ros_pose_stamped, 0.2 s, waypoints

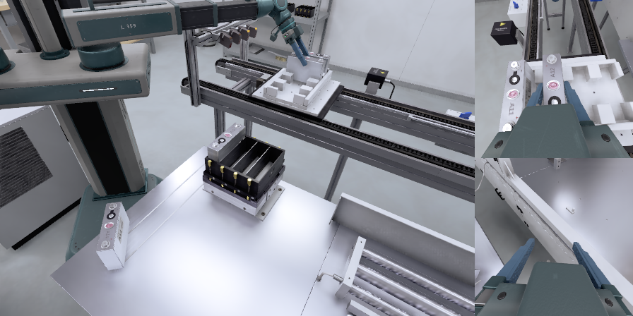R 659 -168 277, 70 0 -71, 1 -100 0, 80. L -13 921 265, 45 48 -75, 72 -69 0, 40. Camera 983 409 690, -73 17 -67, 21 98 2
right_pose: {position: {x: 0.6588, y: -0.1676, z: 0.2770}, orientation: {x: -0.925, y: -0.004, z: -0.381, w: 0.000}}
right_gripper: {position: 0.0800}
left_pose: {position: {x: -0.0130, y: 0.9214, z: 0.2648}, orientation: {x: -0.861, y: -0.369, z: -0.322, w: 0.139}}
left_gripper: {position: 0.0399}

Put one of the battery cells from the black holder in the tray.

right_pose: {position: {x: 0.6591, y: -0.1674, z: 0.2740}, orientation: {x: -0.924, y: -0.004, z: -0.381, w: 0.000}}
left_pose: {position: {x: -0.0135, y: 0.9202, z: 0.2622}, orientation: {x: -0.861, y: -0.369, z: -0.323, w: 0.139}}
left_gripper: {position: 0.0299}
